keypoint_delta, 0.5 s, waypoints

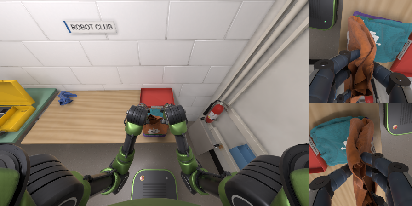R 60 592 327, -16 98 11, -11 9 -99, 0, tips 0 -9 146, 12 9 148, -12 7 148. L -49 592 324, 15 98 12, -15 -9 98, 0, tips 0 8 146, 12 -6 147, -12 -6 148. Base. Head 0 52. Camera 856, 0 79 61, 100 0 0

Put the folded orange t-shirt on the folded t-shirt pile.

R494636728503485356506467368t500519491i500482492m500484492 L495637727503485362501463366t500480490i500514493m500516493 E500500
